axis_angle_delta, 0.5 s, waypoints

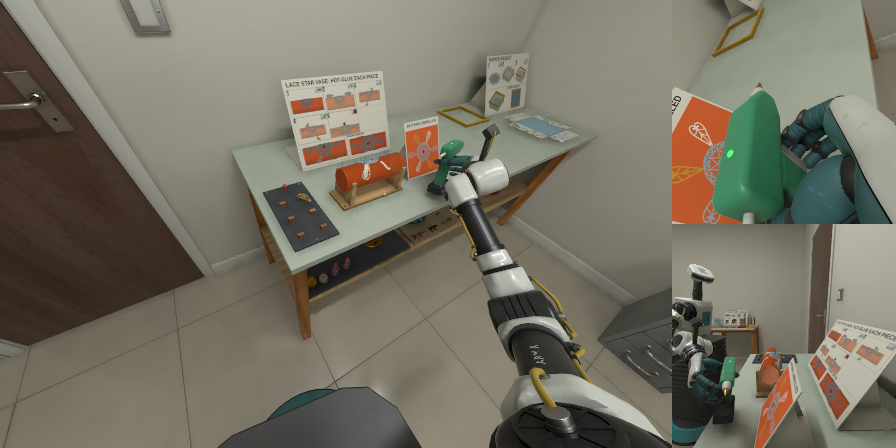R 642 -612 124, 90 14 -41, 9 -99 -15, 50, tips 14 11 124, 21 75 126, 4 76 126, -13 76 122, -28 72 109. Base. Camera 165 -35 502, 62 -27 -74, -34 -94 6

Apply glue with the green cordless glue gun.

position: 0.5 -6.8 -2.7; rotation: -0.61 -0.26 -0.75 9.9; gripper: 4.7; thumb: 0.1 0.2 0.1; index: 0.0 -0.1 0.0; middle: 0.0 -0.1 0.0; ring: 0.1 -0.1 0.0; little: 0.0 0.0 0.0
base: 0.0 0.0 0.0
